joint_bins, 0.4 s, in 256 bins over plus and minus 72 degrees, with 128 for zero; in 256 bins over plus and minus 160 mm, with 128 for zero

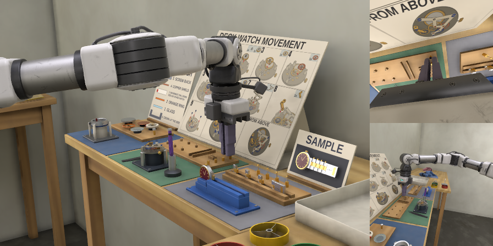R joints 28 98 -97 83 -82 84 38, 813 127 874, 0 0 -100, 27 -96 0, 7. Torso joints 610. Base. Camera 369 -1132 1281, 26 93 -25, 96 -28 -5

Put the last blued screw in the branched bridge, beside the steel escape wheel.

128 128 128 128 128 128 126 19 128 128 128 128
